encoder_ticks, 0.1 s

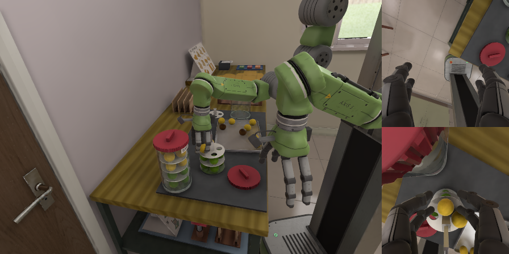R joints -10 1 46 59 136 125 -127, 558 -117 133, 11 1 -99, 5 -100 0, 46, tips 18 -32 146, 18 31 146, -18 32 146, -18 -31 146. L joints 4 -44 94 68 105 165 -169, 402 222 245, 0 0 -100, 0 -100 0, 126, tips 18 74 147, 18 -74 147, -18 -74 147, -18 74 147. Torso joints 840. Base. Camera 646 591 632, -7 -87 -50, -99 13 -8
1935,2064,2576,2714,3590,3469,602,46,18,-32,146,18,31,146,-18,32,146,-18,-31,146,2098,1549,3116,2825,3244,3921,122,126,18,74,147,18,-74,147,-18,-74,147,-18,74,147,840,0,0,2048

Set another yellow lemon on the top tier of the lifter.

1935,2066,2620,2704,3553,3526,565,46,18,-32,146,18,31,146,-18,32,146,-18,-32,146,2098,1549,3116,2825,3244,3921,122,126,18,74,147,18,-74,147,-18,-74,147,-18,74,147,840,0,0,2048
